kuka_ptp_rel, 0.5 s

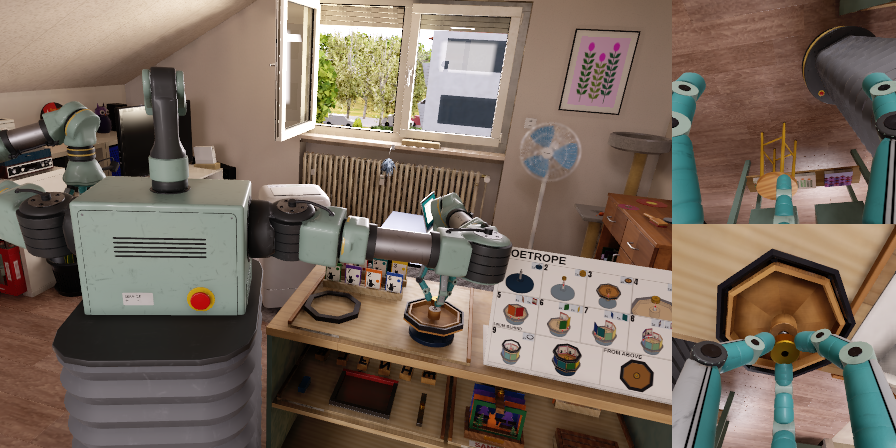R joints 101 106 -102 106 -129 111 -90, 245 -602 999, -3 0 -100, -57 -82 2, 22, tips 0 -18 146, 17 10 146, -17 9 146. L joints 100 60 -73 128 -121 136 -70, 355 280 1162, 0 0 -100, 0 -100 0, 142, tips 0 82 147, 71 -41 147, -71 -41 147. Torso joints 437. Base. Camera -808 -203 1588, 93 -11 -34, -10 -99 6

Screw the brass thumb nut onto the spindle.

R: PTP_REL {A1 -5.87, A2 0.50, A3 2.65, A4 1.69, A5 1.80, A6 -5.76, A7 -51.35}
R: GRIP(7.2)
